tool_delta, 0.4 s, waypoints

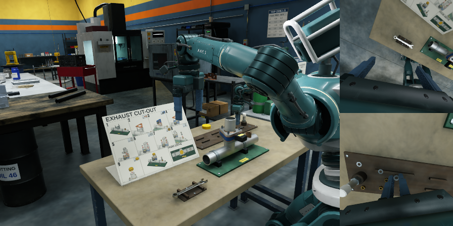R 406 501 1436, -1 100 0, -51 0 -86, 14. L 55 218 751, 0 100 0, 60 0 80, 110. Base. Camera 554, -1 28 96, 100 4 0

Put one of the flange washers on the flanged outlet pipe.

R505621395500500517498 L500500500 B500500500
